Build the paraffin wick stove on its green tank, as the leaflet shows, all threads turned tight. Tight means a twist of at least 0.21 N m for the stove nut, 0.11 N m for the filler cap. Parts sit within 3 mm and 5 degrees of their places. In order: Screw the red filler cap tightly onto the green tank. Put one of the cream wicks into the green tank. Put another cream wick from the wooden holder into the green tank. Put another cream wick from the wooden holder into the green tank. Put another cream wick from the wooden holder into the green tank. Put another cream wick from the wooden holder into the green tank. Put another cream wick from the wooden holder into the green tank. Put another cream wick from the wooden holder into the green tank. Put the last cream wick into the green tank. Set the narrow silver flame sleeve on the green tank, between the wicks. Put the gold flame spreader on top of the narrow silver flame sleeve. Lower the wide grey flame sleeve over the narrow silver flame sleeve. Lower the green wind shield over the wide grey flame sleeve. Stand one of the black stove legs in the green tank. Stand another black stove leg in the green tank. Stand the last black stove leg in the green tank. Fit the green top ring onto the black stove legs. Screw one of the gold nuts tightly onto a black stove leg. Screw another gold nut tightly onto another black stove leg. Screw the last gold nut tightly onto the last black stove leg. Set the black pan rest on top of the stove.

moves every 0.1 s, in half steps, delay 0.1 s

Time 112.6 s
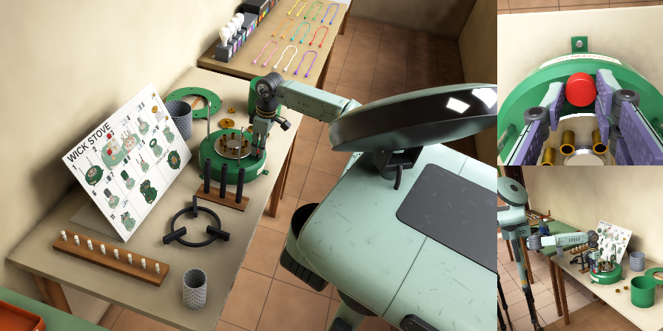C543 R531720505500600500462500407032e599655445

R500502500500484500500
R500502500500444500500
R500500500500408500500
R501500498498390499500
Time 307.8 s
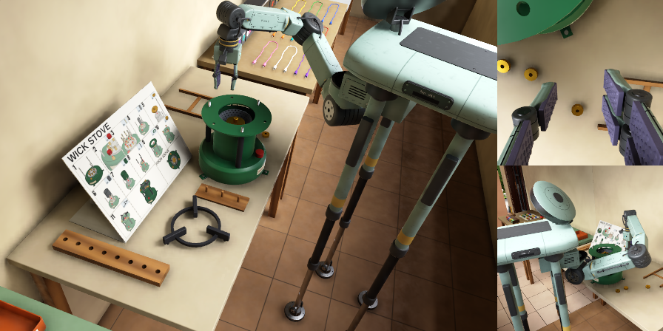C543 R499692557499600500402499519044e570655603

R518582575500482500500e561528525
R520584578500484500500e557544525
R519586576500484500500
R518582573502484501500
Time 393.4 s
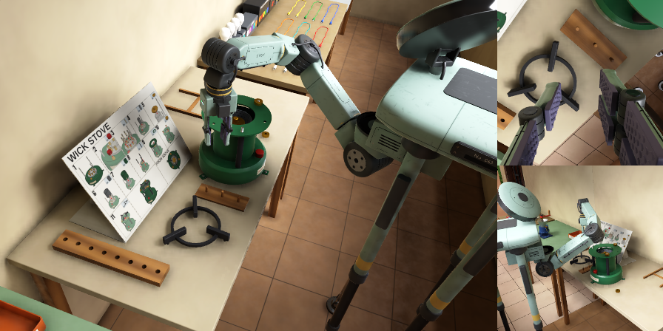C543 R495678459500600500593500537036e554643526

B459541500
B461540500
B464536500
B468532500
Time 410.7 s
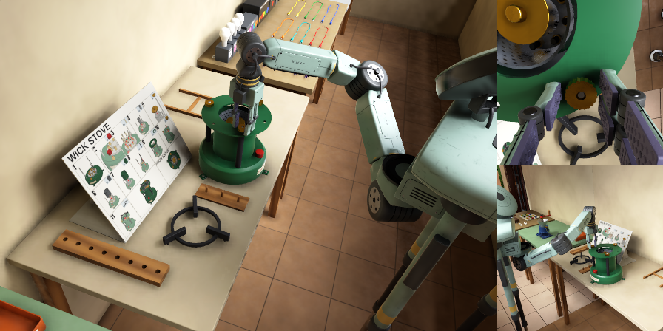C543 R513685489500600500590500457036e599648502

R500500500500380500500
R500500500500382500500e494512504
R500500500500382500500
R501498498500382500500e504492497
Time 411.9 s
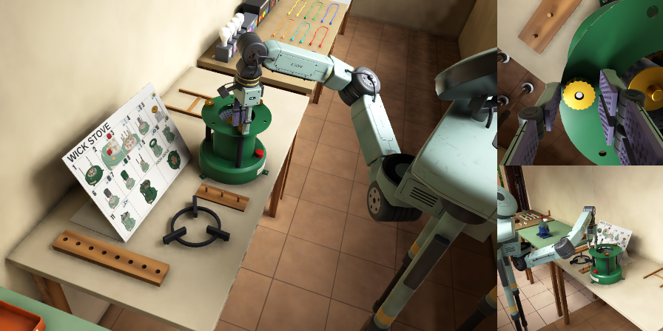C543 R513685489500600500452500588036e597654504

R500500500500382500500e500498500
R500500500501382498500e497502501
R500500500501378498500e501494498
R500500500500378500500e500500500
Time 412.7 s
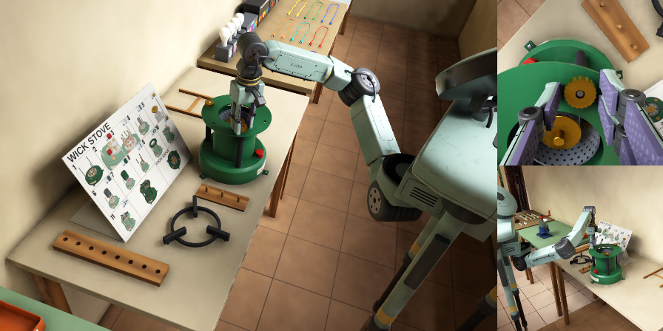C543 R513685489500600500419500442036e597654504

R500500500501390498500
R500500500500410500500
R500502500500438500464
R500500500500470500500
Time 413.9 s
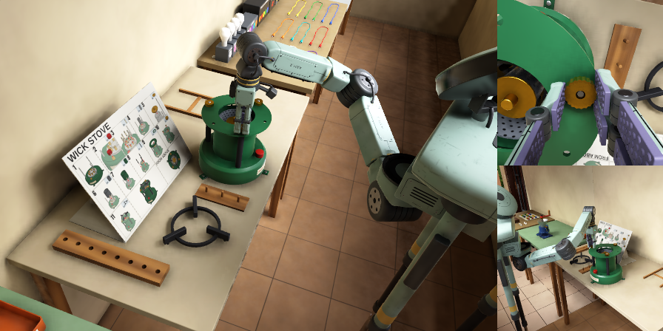C543 R513685489500600500477500403027e597655505

R500500500500618500500
R500500500500618500500
R500500500500620500500
R500500500500620500500e508484493
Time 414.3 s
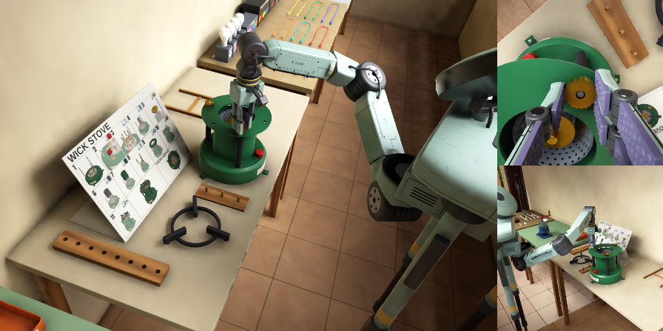C543 R513685489500600500413500451027e599647502

R500500500502618501500e504492495
R500500500502618501500e502502501
R498500499501620503500e501506503
R498500499499620502500e501504503
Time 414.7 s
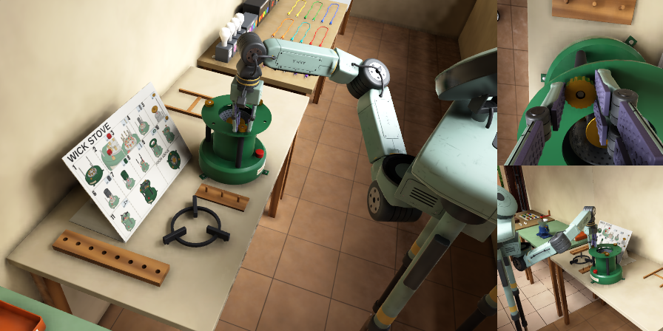C543 R514685489500600500405500532027e600645500

R498500499499620502500e500500500
R498500499502618501500e503496499
R498500499502620501500e500500500
R497500501502620501500e501498498
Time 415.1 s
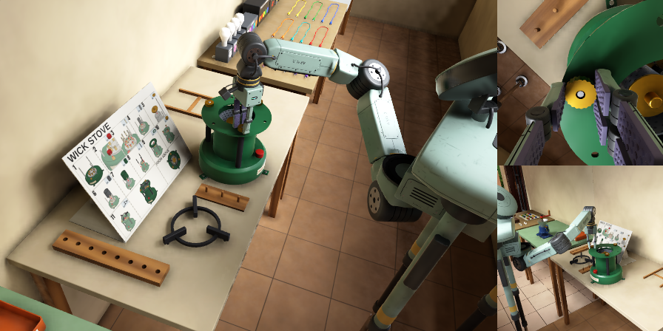C543 R514685489500600500460500592027e600645501

R497500501502618501500e500500500
R497500501502622501500e503496499
R499500502502618501500e499504502
R499500502502618501500e501498498
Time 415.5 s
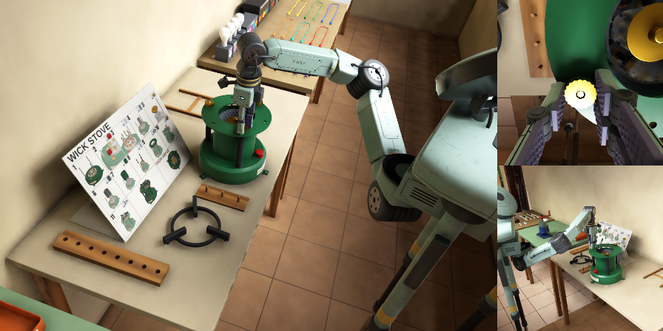C543 R514685489500600500543500590027e600645501

R499500502502618501500e500502500
R499500502502622501500e502492496
R499500502500622500500e499502502
R499500502500622500500e504494497
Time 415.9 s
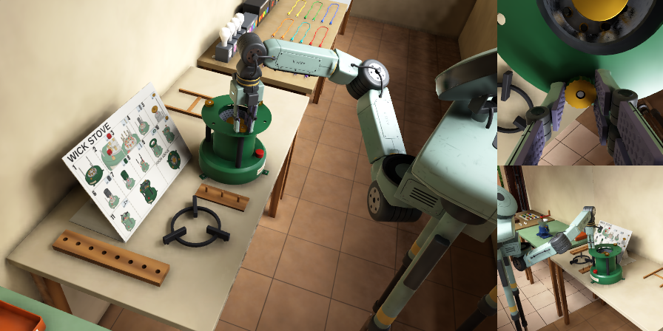C543 R513685489500600500596500530027e600645501

R499500502500618500500e500502500
R499500502502618501500e504494497
R501500503502616501500
R501500503500602500500e510476489
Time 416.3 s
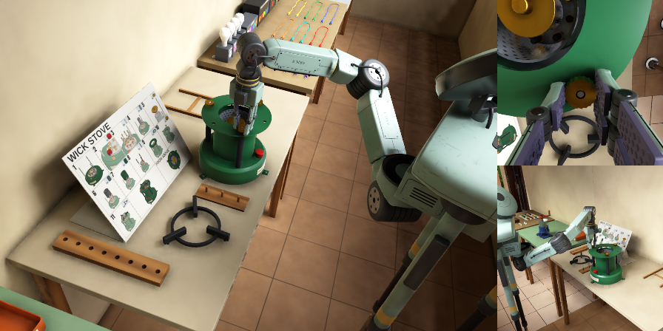C543 R513685489500600500585500448027e600645500

R502500501500578500500e503500499
R502500501502542501500
R502500501500514500500
hold
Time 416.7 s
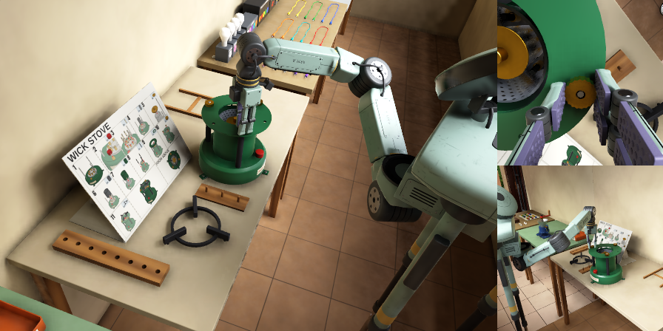C543 R513685489500600500545500411027e601643500

hold
R502500501500500500510
hold
hold
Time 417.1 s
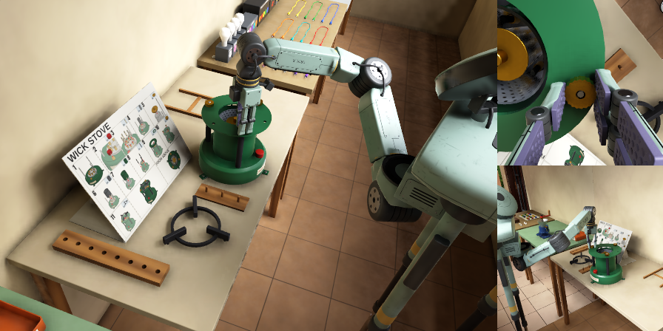C543 R513685489500600500544500410028e601643500

hold
R498500499500480500500
R498500499500438500500
R500500500500402500500e487538518
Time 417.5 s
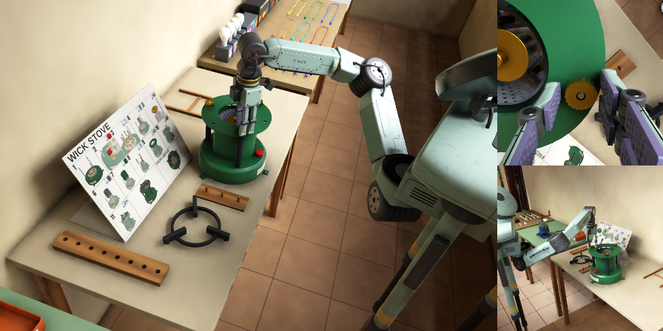C543 R513685489500600500548500412037e601643500

R500502500500386500500
R500502500500382500500
R500500500501382498500
R500500500501380498500e490518506
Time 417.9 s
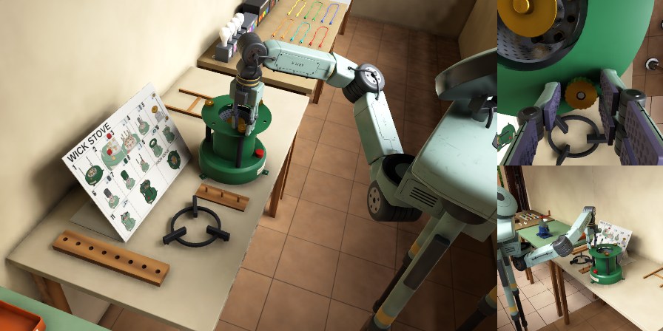C543 R513685489500600500595500468037e599651503

R500500500500380500500e496508503
R500500500500380500500
R500500500500380500500e503498499
R500500500500382500500
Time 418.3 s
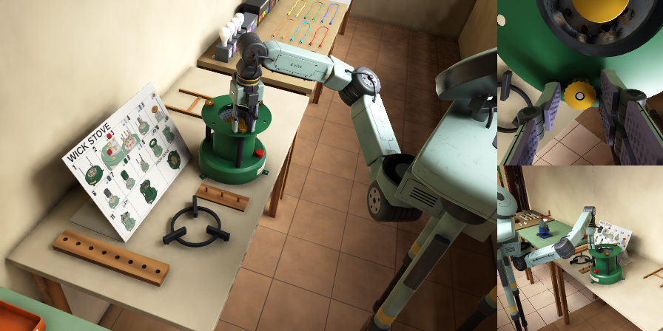C543 R513685489500600500587500550037e597654504

R500500500500380500500e504492497
R501500498500380500500
R500500500500380500500e500498500
R500500500500380500500e500500500
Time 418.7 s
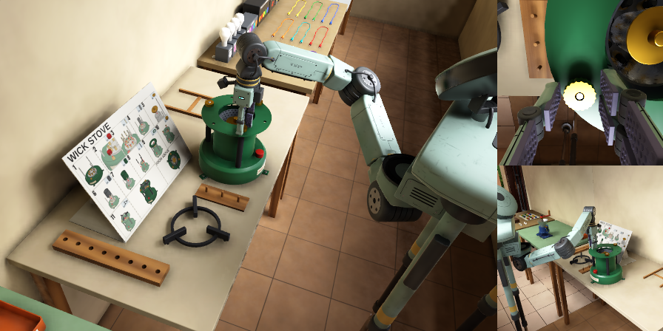C543 R513685489500600500521500598037e597654504

R500500500500382500500e504492497
R500500500500380500500e501496498
R500500500501380498500e497502501
R500500500500380500500e500500500
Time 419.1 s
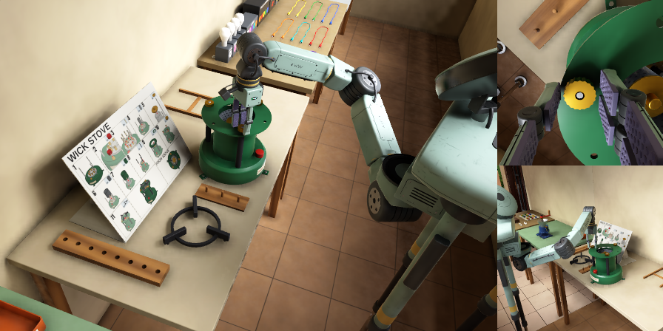C543 R513685489500600500442500581037e598653504

R500500500500382500500
R502500501500382500500e503498499
R500500500500380500500e496500500
R500500500501378498500e501494498
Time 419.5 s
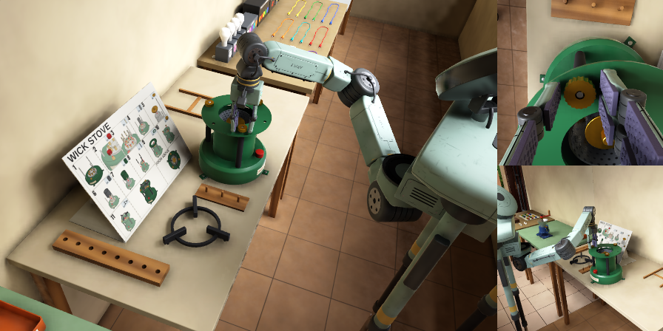C543 R513685489500600500401500511037e597655504

R500500500500380500500e496500500
R500500500500380500500e501494498
R500500500500382500500e503496499
R500500500500386500500
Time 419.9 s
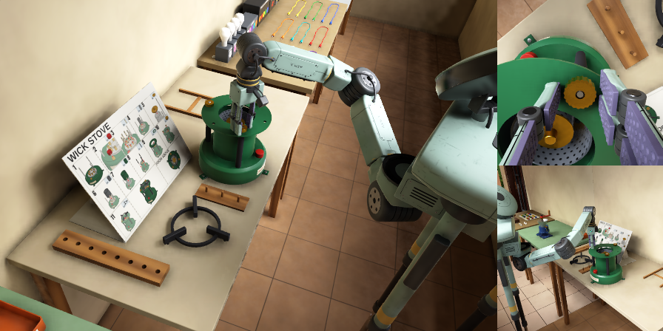C543 R513685489500600500426500433037e597654504

R500500500500394500500
R500500500500420500463
R500500500500456500500
R500500500
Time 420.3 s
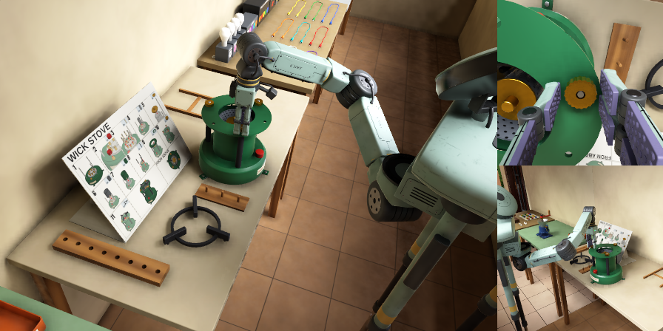C543 R513685489500600500488500401036e596657505

hold
hold
hold
R498500499500518500500
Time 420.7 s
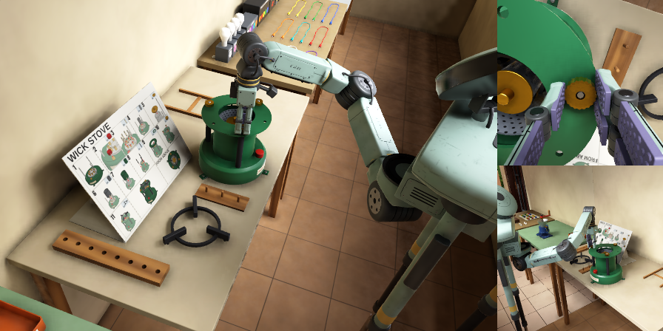C543 R514685489500600500495500400027e596658505

R500500500500560500500
R500500500502600501500
R500500500502620501500
R500500500500620500500e516458485
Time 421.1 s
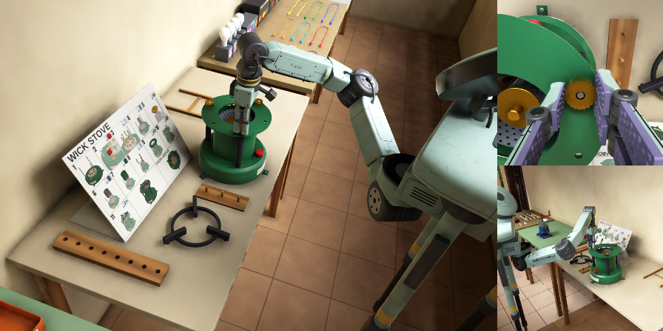C543 R514685489500600500460500409027e597655505

R499500502500620500500
R499500502500620500500
R499500502500620500500e507476490
R499500502502622501500e505486494
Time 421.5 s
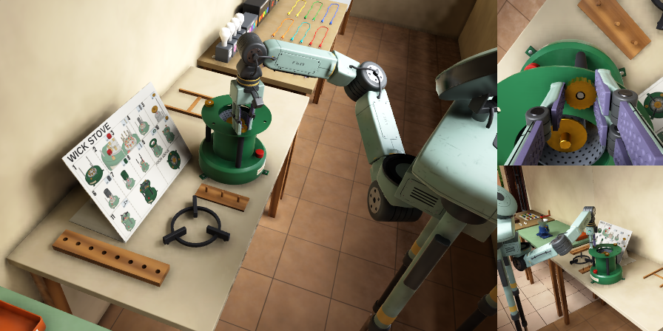C543 R514685489500600500405500469027e600647502

R499500502502620501500e501498498
R499500502500618500500e501498498
R499500502500620500500e500500500
R499502502502618501500e503498499
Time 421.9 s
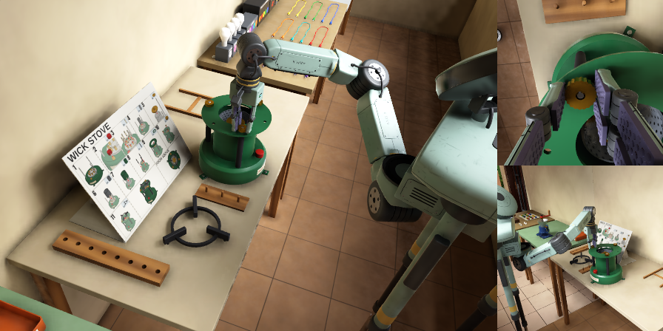C543 R513685489500600500419500559027e600645501

R499502502502620501500e500500500
R499502502500620500500e500498500
R500500500500620500500e498508504
R500502500500622500500e500500500
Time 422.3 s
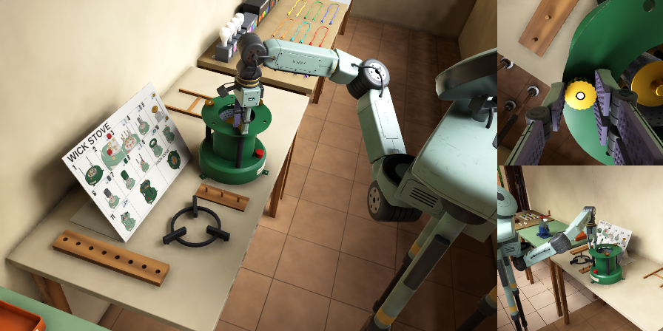C543 R513685489500600500479500598027e600645501

R500502500500618500500e499504502
R500502500500620500500e504494497
R500502500500620500500e499504502
R500502500500618500500e501496498
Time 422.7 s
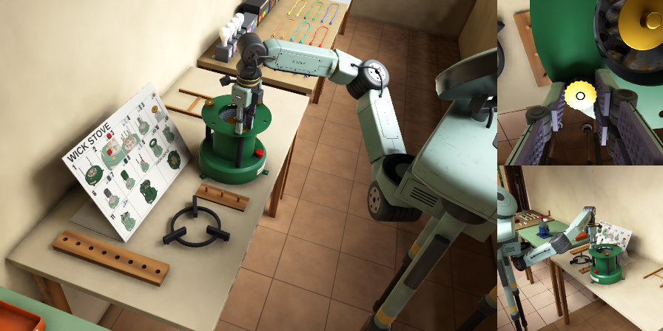C543 R513685489500600500560500580027e600645501

R500502500500618500500e499504502
R500502500500620500500e500500500
R500502500500620500500e498506504
R500502500500620500500e500498500
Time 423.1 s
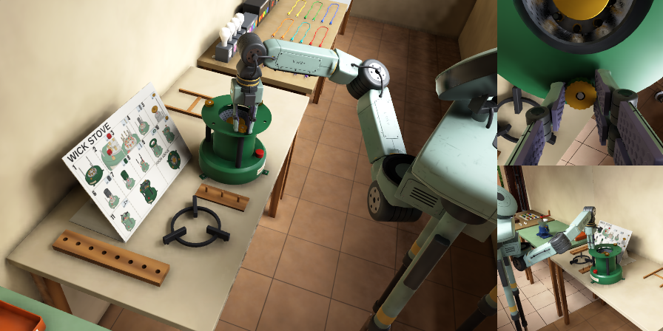C543 R513685489500600500600500509027e600645501

R500502500500618500500e499504502
R500502500500612500500
R500502500500604500500e507482490
R498502499500578500500
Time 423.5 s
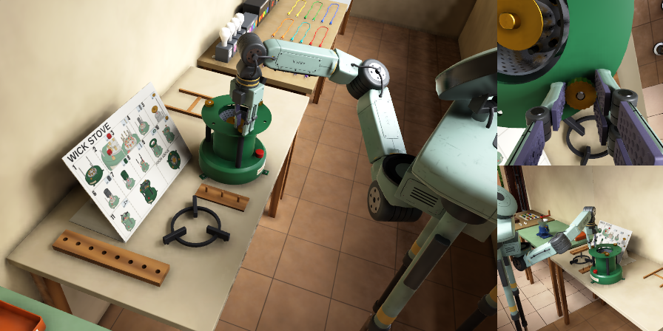C543 R513685489500600500574500432027e601645500

R498502499500544500500
hold
hold
R500500500500500500500
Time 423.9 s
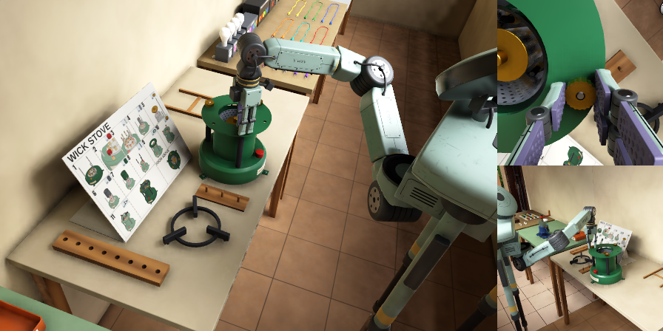C543 R514685489500600500545500411027e601641499

hold
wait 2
R498500499500500500510
hold
hold
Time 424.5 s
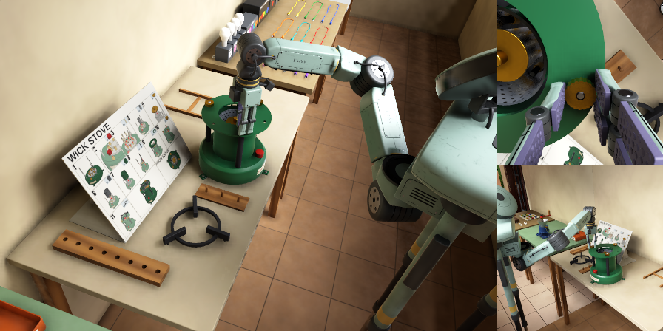C543 R513685489500600500545500411029e601641499

hold
R502500501500498500500
R500500500500470500500
R500502500500426500500
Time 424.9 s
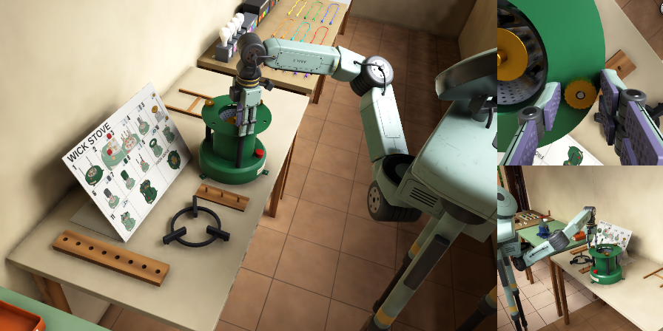C543 R513685489500600500547500411037e601641499

R500502500500394500500
R500500500500382500500
R500500500500380500500
R498500499500380500500e483542516
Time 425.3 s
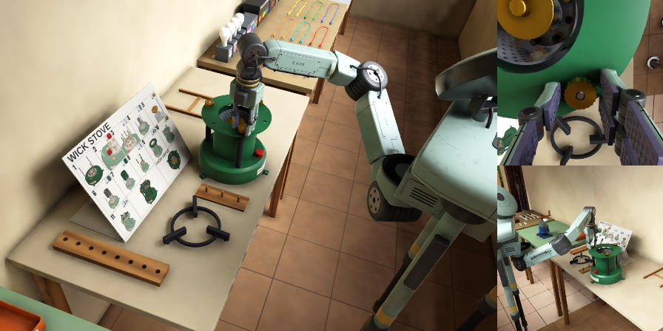C543 R513685489500600500594500466037e600647502

R500500500500382500500
R500500500500380500500e493516506
R500500500501380498500
R500500500501380498500e498498499
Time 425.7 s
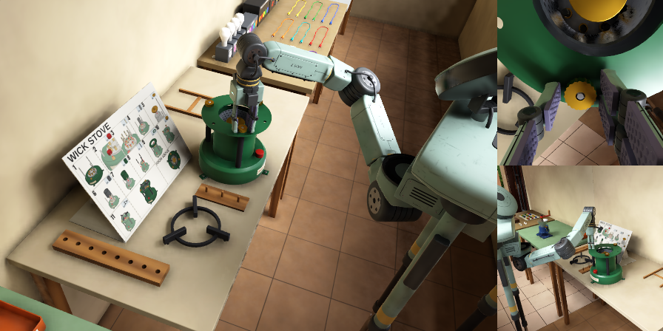C543 R513685489500600500588500547037e597654504

R500502500500380500500e500500500
R500500500500380500500e500500500
R500500500500382500500e503498499
R500500500500384500500
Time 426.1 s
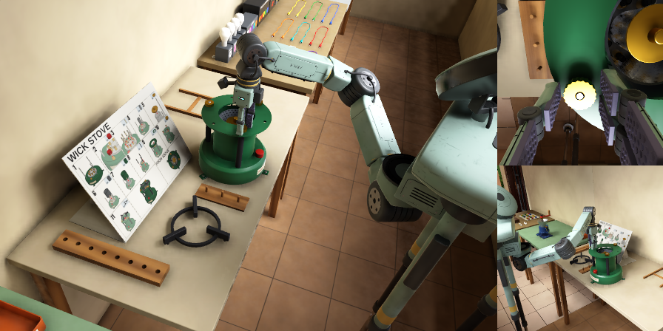C543 R513685489500600500524500597037e597654504

R502500501500380500500e503496499
R500500500500382500500e500500500
R500500500500380500500e504490497
R498500499500378500500e498500499
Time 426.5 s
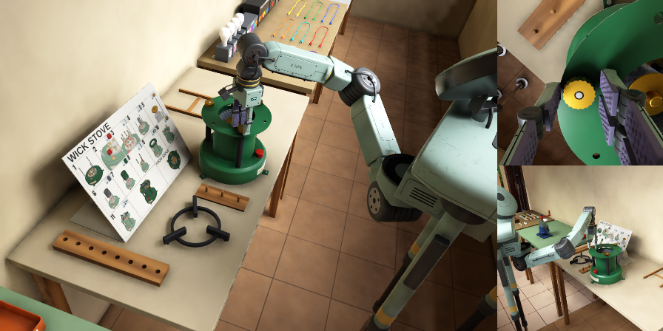C543 R513685489500600500444500583037e597654504

R500500500501382498500e498498499
R500500500501380498500e496502500
R500500500500378500500e499504502
R500500500500382500500e503498499
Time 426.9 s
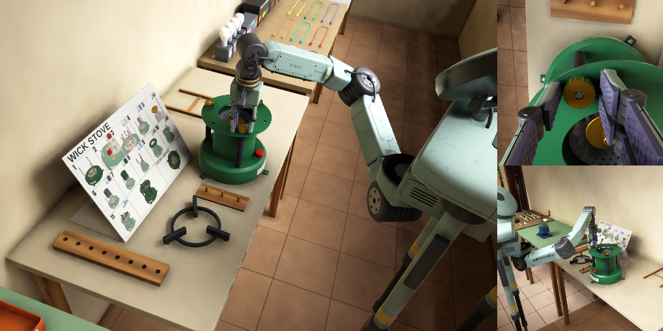C543 R513685489500600501401500514037e597654504

R500500500500380500500
R500500500501380498500e501496498
R500500500501380498500e500500500
R502500501500380500500e503496499
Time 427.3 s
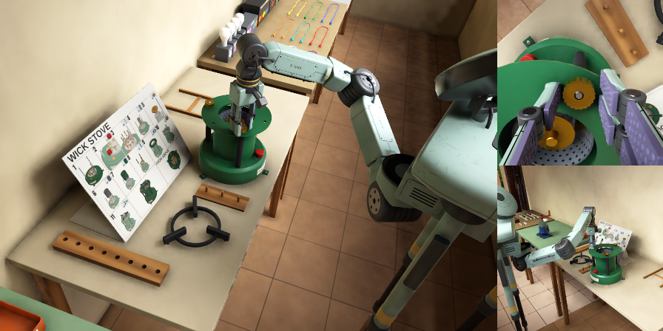C543 R513686489500600501424501435037e597655504

R500500500498390499500e503496499
R499500502500406500463
R500500500500436500500
R501502498500470500500
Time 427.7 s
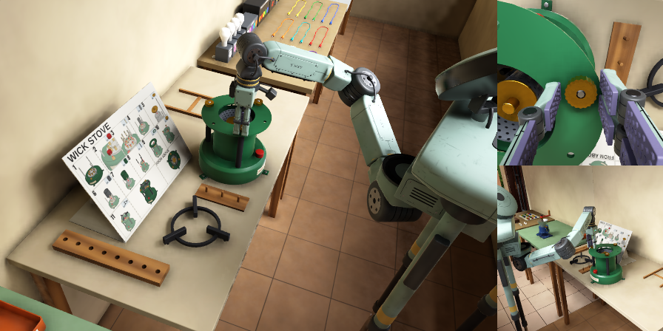C543 R513685489500600500486500401034e597654504

R500500500
hold
hold
hold
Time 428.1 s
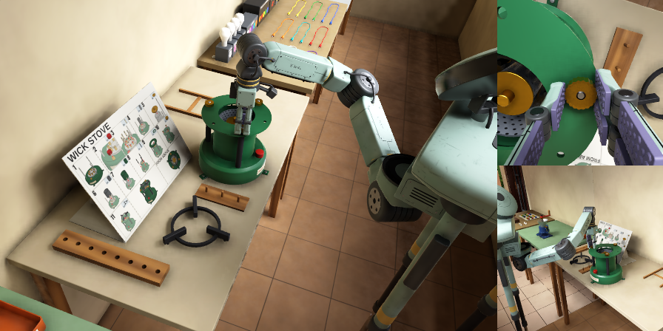C543 R513686489500600500493500400027e597656505

R498500499500528500500
R498500499500574500500
R500500500500608500500
R498500499500618500500
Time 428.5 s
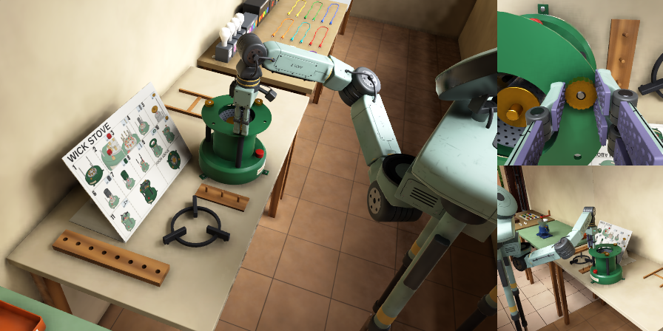C543 R513686489500600500462500407027e597654504

R498500499500620500500
R498500499500620500500e516456481
R498500499502620501500e509478491
R498500499502618501500
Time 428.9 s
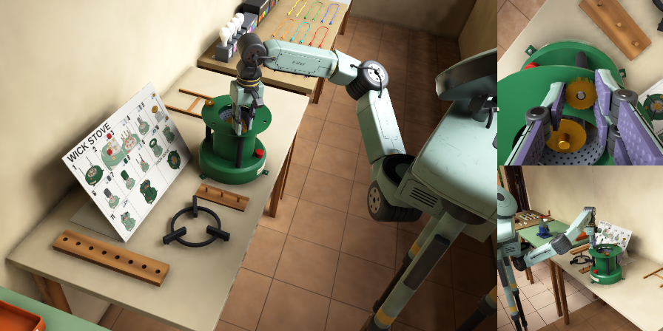C543 R514686489500600500406500467027e600646501

R498500499500618500500e500500500
R498500499499620502500e500500500
R498500499499620502500e498508504
R498500499501620503500e500500500
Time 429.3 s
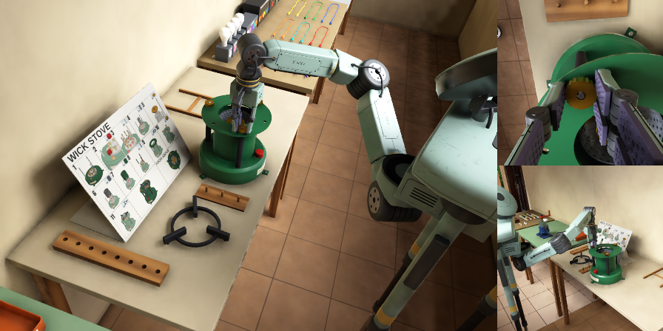C543 R514686489500600500412500548027e600645501

R497500501502620501500e499504502
R497500501502620501500e501496498
R497500501501620503500e500500500
R497500501501620503500e504494497
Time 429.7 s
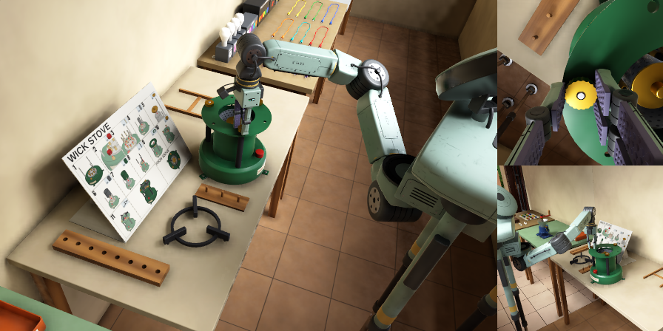C543 R514686489501600500477500597027e600646501

R499500502502618501500e502500501
R499500502502620501500e499504502
R499500502502622501500e499504502
R499500502502620501500e500500500
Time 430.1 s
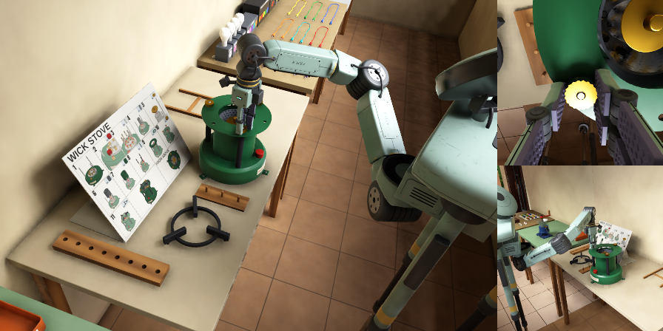C543 R513686489500600500557500582027e600646501

R499500502500620500500e501496498
R499500502500620500500e501498498
R500500500500620500500e501496498
R500500500500620500500e500500500
